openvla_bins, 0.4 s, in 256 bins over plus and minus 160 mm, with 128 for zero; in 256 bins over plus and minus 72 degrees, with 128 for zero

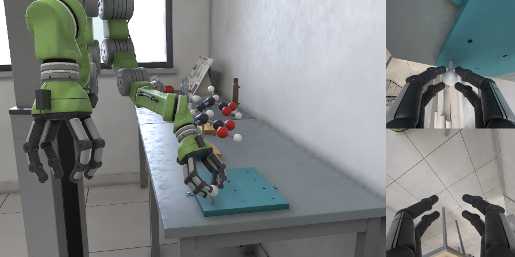R -211 73 625, 5 100 1, 94 -5 -35, 46, tips 18 -31 146, 18 31 147, -18 31 147, -18 -31 147. L 48 155 980, 39 84 -36, 82 -15 55, 16, tips 18 15 146, 18 -16 147, -18 -18 146, -18 16 147. Base. Camera 444, 0 -97 -26

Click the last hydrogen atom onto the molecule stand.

128 128 128 128 128 128 92 128 128 128 128 128 128 128 128 128 128 128 128 128 128 128 128 128 128 1 128 123 128 128 133 128 128 132 128 128 123 128 128 128 128
